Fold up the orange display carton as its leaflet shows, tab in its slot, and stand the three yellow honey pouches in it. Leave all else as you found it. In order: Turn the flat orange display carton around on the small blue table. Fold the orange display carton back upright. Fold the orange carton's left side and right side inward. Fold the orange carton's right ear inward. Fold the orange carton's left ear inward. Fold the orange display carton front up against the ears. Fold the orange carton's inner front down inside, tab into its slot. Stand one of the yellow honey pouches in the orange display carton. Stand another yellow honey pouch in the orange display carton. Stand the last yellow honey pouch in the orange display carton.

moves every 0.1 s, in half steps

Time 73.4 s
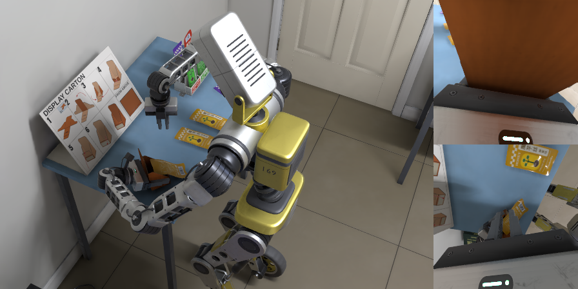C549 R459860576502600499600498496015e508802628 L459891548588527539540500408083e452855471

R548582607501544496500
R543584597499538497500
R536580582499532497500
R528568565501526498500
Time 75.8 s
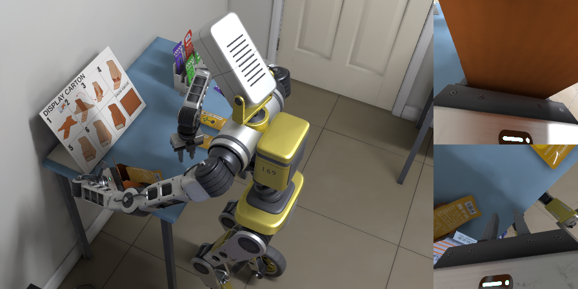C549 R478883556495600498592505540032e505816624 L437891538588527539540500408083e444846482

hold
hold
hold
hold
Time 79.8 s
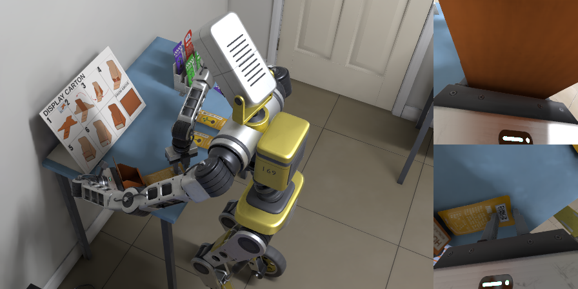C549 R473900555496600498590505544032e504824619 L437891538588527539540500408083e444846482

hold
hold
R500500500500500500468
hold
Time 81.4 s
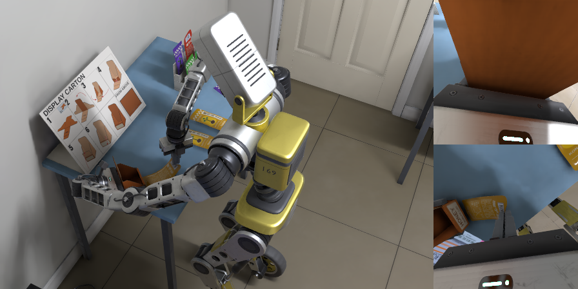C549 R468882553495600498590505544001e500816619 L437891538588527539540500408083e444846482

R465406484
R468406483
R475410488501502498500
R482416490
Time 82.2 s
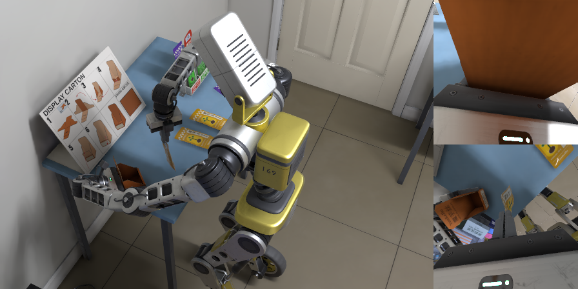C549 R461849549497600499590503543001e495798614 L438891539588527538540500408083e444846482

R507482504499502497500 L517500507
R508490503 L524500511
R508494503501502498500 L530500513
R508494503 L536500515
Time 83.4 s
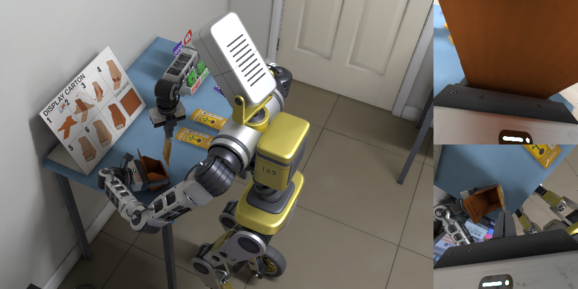C549 R465845551499600500592501540001e496795616 L458891548588527538540500408083e452855472

R502498501501500498500 L503500502
hold
hold
hold
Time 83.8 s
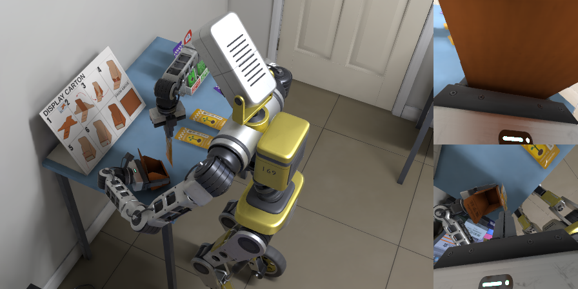C549 R465845551500600500592500540001e496795616 L458891548588527539540500408083e452855472

L500500500
hold
hold
hold
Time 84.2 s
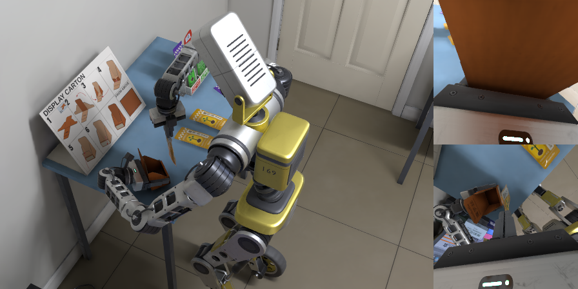C549 R465845551500600500592500540001e496795616 L458891548588527539540500408083e452855472

hold
hold
hold
hold
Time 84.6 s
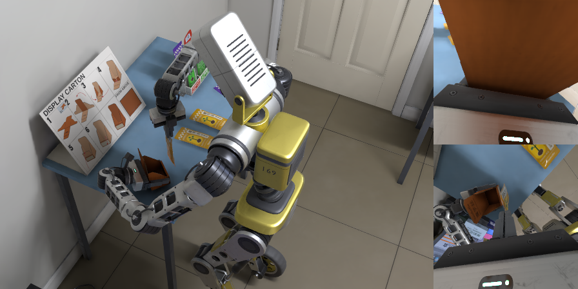C549 R465845551500600500592500540001e496795616 L458891548588527539540500408083e452855472

hold
hold
hold
hold
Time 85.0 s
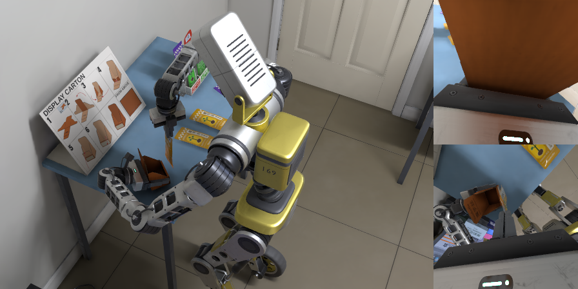C549 R465845551500600500592500540001e496795616 L458891548588527539540500408083e452855472

hold
hold
hold
hold
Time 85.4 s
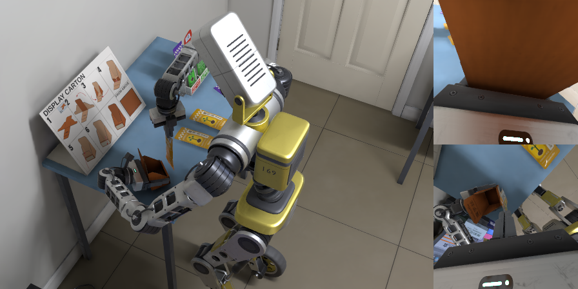C549 R465845551500600500592500540001e496795616 L458891548588527539540500408083e452855472

hold
hold
hold
hold
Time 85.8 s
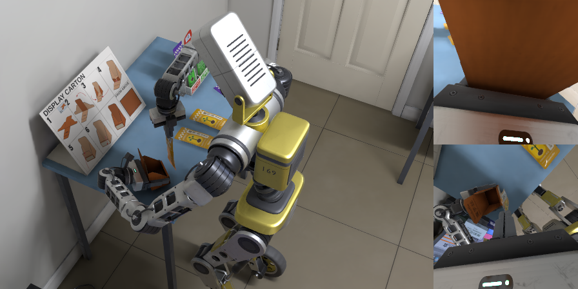C549 R465845551500600500592500540001e496795616 L458891548588527539540500408083e452855472

hold
hold
hold
hold
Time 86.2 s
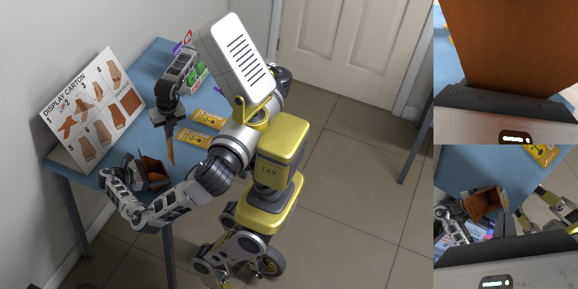C549 R465845551500600500592500540001e496795616 L458891548588527539540500408083e452855472

hold
hold
hold
hold
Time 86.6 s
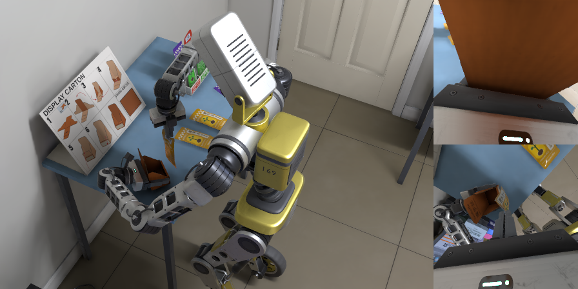C549 R465845551500600500592500540001e496795616 L458891548588527539540500408083e452855472

hold
hold
hold
hold
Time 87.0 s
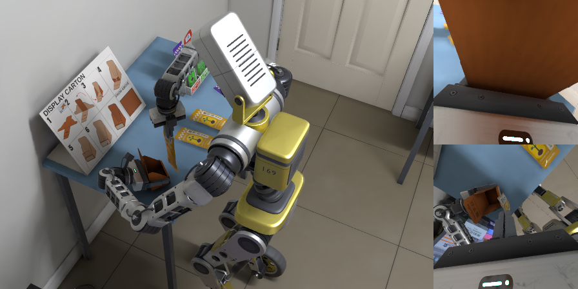C549 R465845551500600500592500540001e496795616 L458891548588527539540500408083e452855472

hold
hold
hold
hold
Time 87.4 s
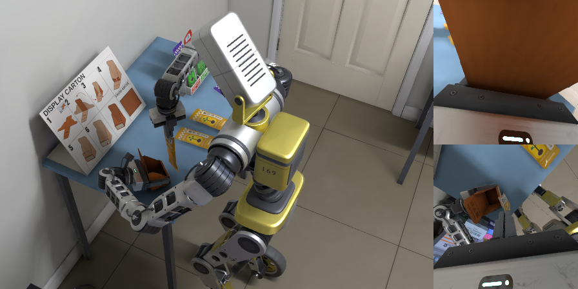C549 R465845551500600500592500540001e496795616 L458891548588527539540500408083e452855472

hold
hold
hold
hold
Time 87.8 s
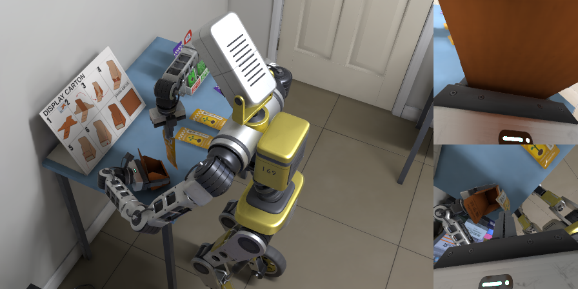C549 R465845551500600500592500540001e496795616 L458891548588527539540500408083e452855472

hold
hold
hold
hold
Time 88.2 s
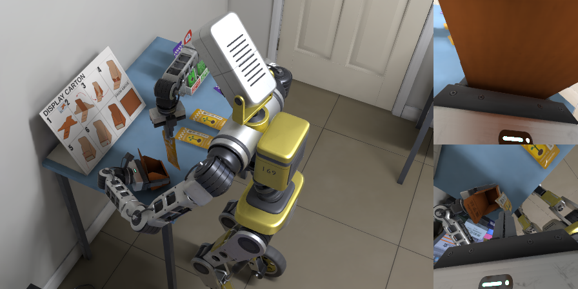C549 R465845551500600500592500540001e496795616 L458891548588527539540500408083e452855472

hold
hold
hold
hold
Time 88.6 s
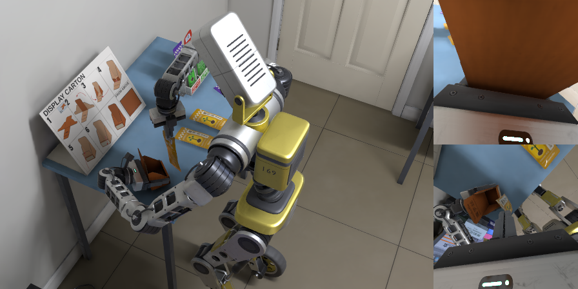C549 R465845551500600500592500540001e496795616 L458891548588527539540500408083e452855472

hold
hold
hold
hold
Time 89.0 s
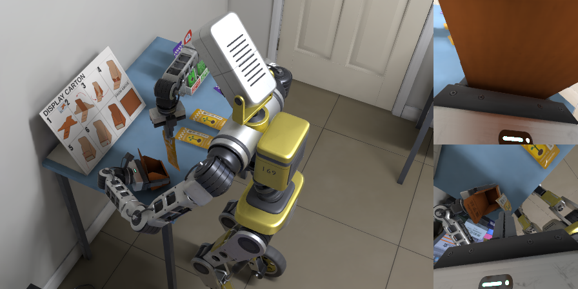C549 R465845551500600500592500540001e496795616 L458891548588527539540500408083e452855472

hold
hold
hold
hold
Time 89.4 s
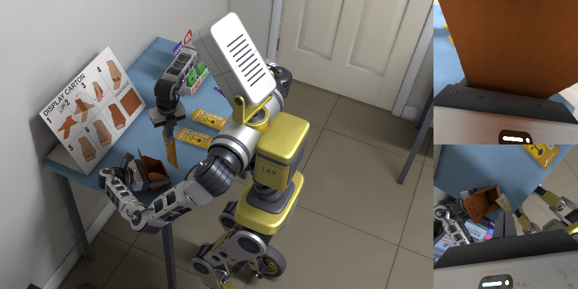C549 R465845551500600500592500540001e496795616 L458891548588527539540500408083e452855472

hold
hold
hold
hold
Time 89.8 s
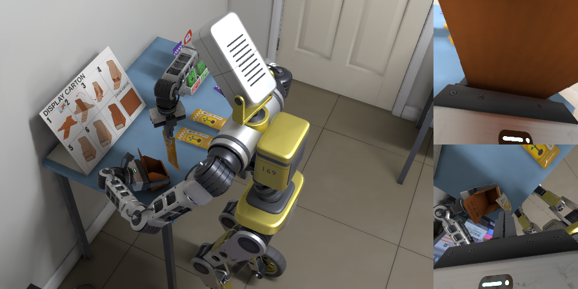C549 R465845551500600500592500540001e496795616 L458891548588527539540500408083e452855472

hold
hold
hold
hold
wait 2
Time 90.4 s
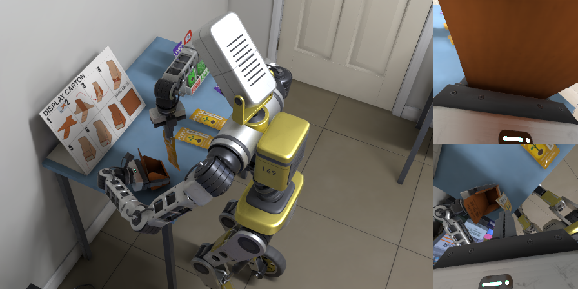C549 R465845551500600500592500540001e496795616 L458891548588527539540500408083e452855472

hold
hold
hold
hold
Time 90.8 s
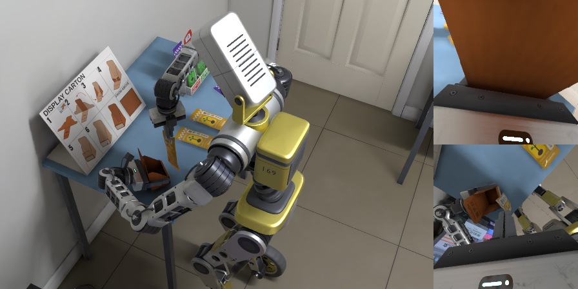C549 R465845551500600500592500540001e496795616 L458891548588527539540500408083e452855472

hold
hold
hold
hold
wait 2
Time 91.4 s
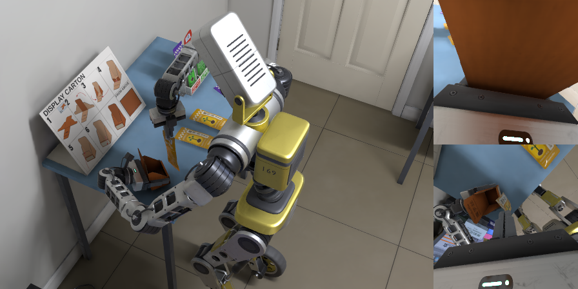C549 R465845551500600500592500540001e496795616 L458891548588527539540500408083e452855472

hold
hold
hold
hold
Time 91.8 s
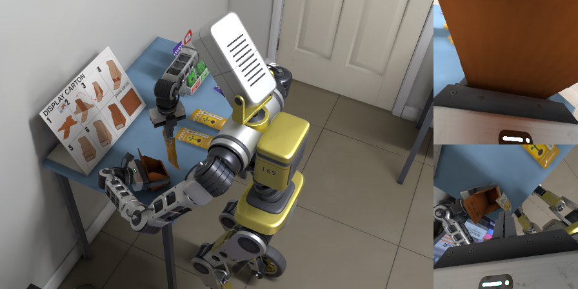C549 R465845551500600500592500540001e496795616 L458891548588527539540500408083e452855472

hold
hold
hold
hold
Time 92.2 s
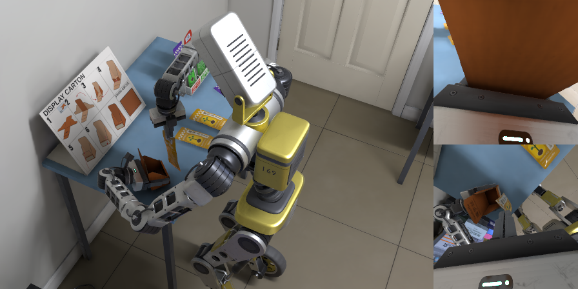C549 R465845551500600500592500540001e496795616 L458891548588527539540500408083e452855472

hold
hold
hold
hold
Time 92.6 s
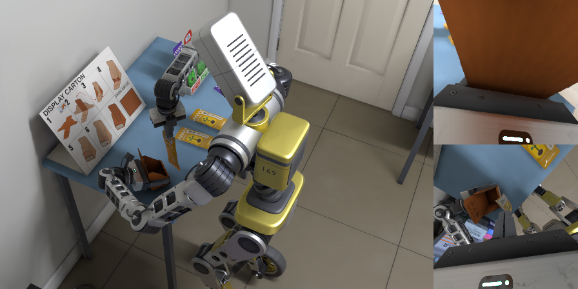C549 R465845551500600500592500540001e496795616 L458891548588527539540500408083e452855472

hold
hold
hold
hold
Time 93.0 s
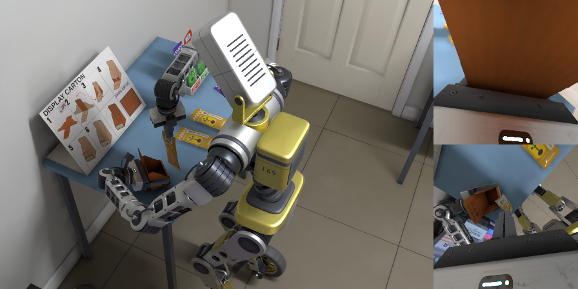C549 R465845551500600500592500540001e496795616 L458891548588527539540500408083e452855472

hold
hold
hold
hold
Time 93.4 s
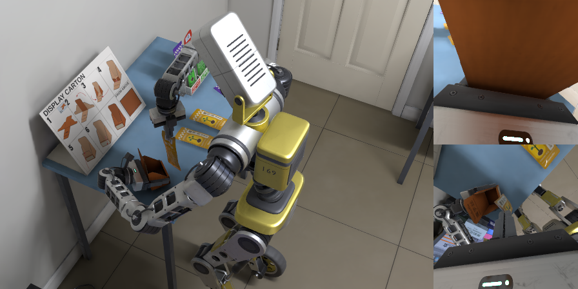C549 R465845551500600500592500540001e496795616 L458891548588527539540500408083e452855472

hold
hold
hold
hold
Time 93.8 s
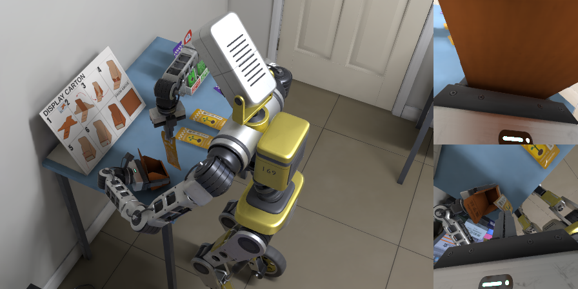C549 R465845551500600500592500540001e496795616 L458891548588527539540500408083e452855472

hold
hold
hold
hold
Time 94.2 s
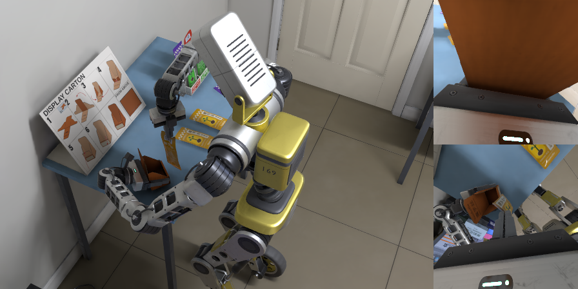C549 R465845551500600500592500540001e496795616 L458891548588527539540500408083e452855472

hold
hold
hold
hold
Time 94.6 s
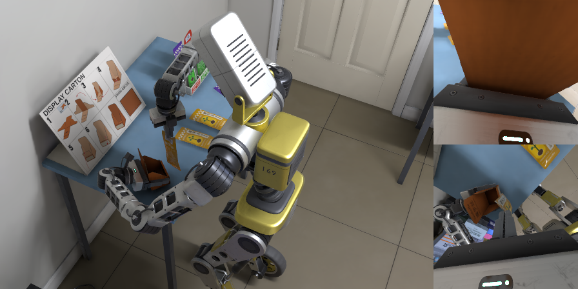C549 R465845551500600500592500540001e496795616 L458891548588527539540500408083e452855472

hold
hold
hold
hold
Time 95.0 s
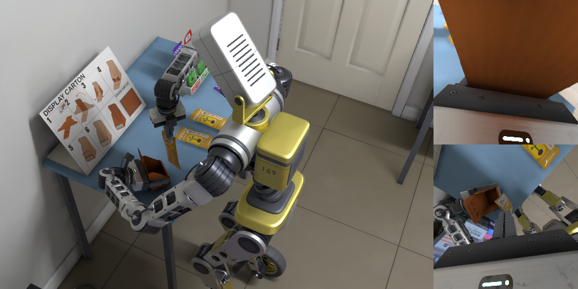C549 R465845551500600500592500540001e496795616 L458891548588527539540500408083e452855472

hold
hold
hold
hold
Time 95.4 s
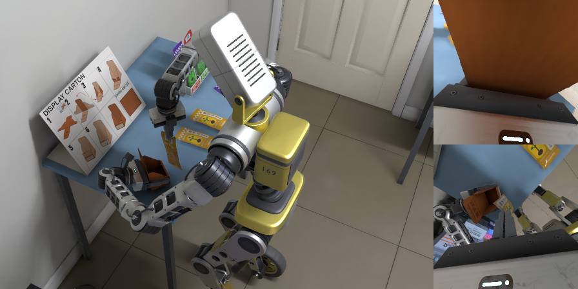C549 R465845551500600500592500540001e496795616 L458891548588527539540500408083e452855472

hold
hold
hold
hold
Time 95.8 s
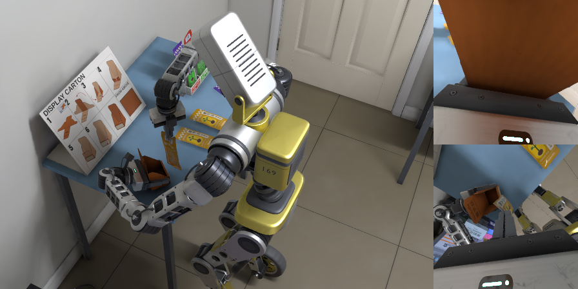C549 R465845551500600500592500540001e496795616 L458891548588527539540500408083e452855472

hold
hold
hold
hold
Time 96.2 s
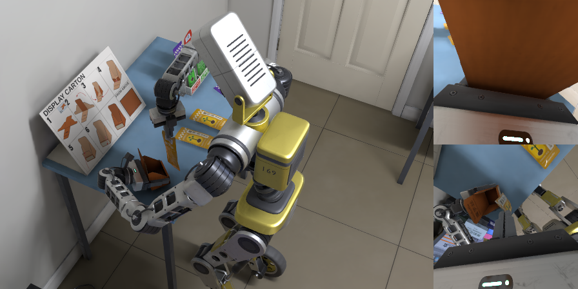C549 R465845551500600500592500540001e496795616 L458891548588527539540500408083e452855472

hold
hold
hold
hold
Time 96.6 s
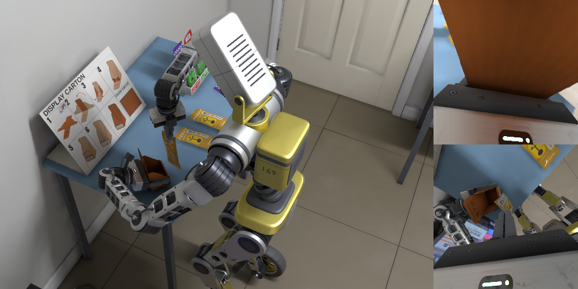C549 R465845551500600500592500540001e496795616 L458891548588527539540500408083e452855472

L502500501500496500500
R500496500 L503500502500490500500
R501494498 L511500505500482500500
R500494500 L522500507500476500500
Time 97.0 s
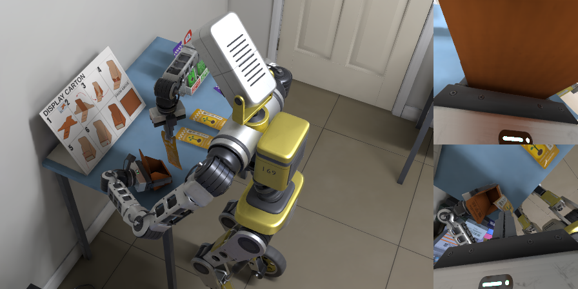C549 R465845551500600500592500540001e496795616 L460891549584528547549500413083e453856467

R500496500 L532500510500472500500
R500496500 L541500511500470500500
L544500510501470498500
L540500508501474498500
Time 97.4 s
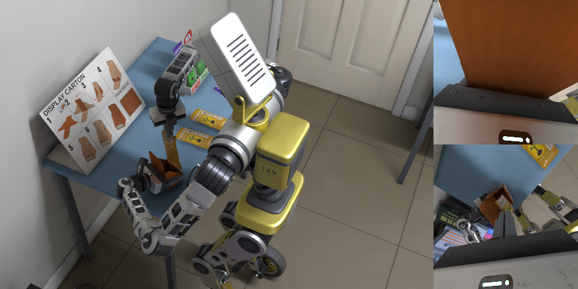C549 R465844551500600500592500540001e496794616 L469891551572527564567500426083e461860455

L530500506500480500500
L519500503500488500500
R500506500 L511500502500494500500
R502514501
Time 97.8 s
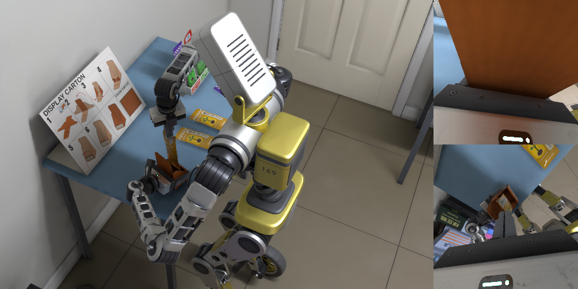C549 R465845551500600500592500540001e496795616 L473891552566528570573500431083e466861449

R502528504 L499500502
R504538505 L496500502
R505544506 L494500505
R508542506 L490500510
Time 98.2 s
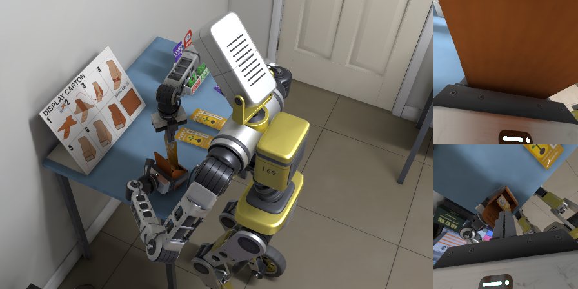C549 R466853552500600500592500540001e497799617 L472891553566527570573500431083e465861450

R507538507 L487500513
R505532506 L485500514
R507526504 L487500513
R502520501 L490500510
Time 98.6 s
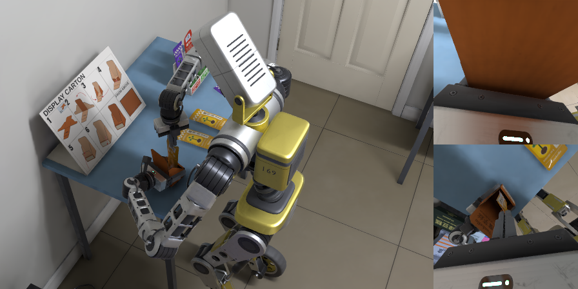C549 R467860553500600500592500540001e498803618 L469891555566527570573500431083e464861453

R495512494
R487506487
R482502480
R476502474 L498500499
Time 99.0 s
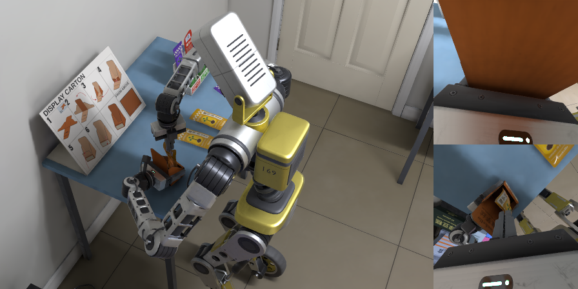C549 R464861550500600500592500540001e496804615 L468891556566528570573500431083e463862454

R476504474
R479506478
R484504484
R491502489499500502500
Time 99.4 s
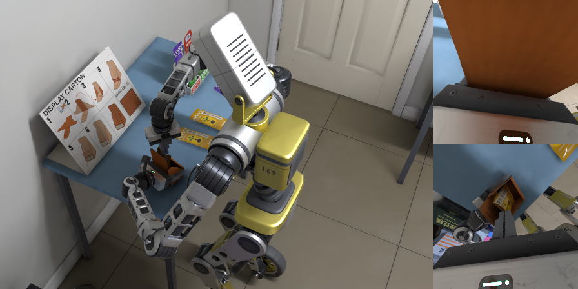C549 R460862546500600500592500540001e492804610 L468891556566528570573500431083e463861454

hold
R498500499
hold
hold
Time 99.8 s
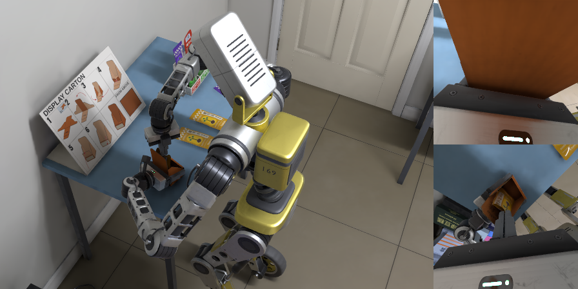C549 R460862545500600500592500540001e492804610 L468891556566528570573500431083e463861454

hold
hold
hold
hold
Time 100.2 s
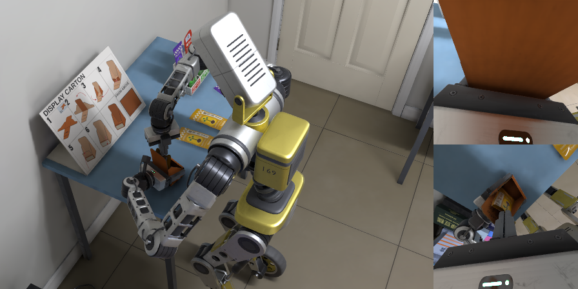C549 R460862545500600500592500540001e492804610 L468891556566528570573500431083e463861454

hold
hold
hold
hold
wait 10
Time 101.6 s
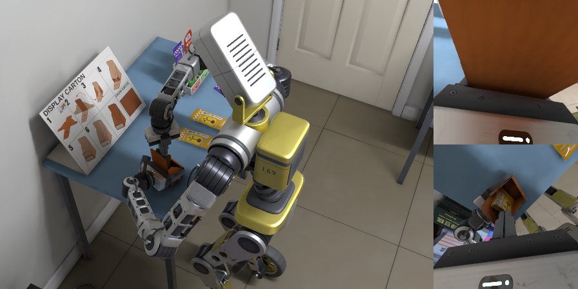C549 R460862545500600500592500540001e492804610 L468891556566528570573500431083e463861454

hold
hold
hold
hold
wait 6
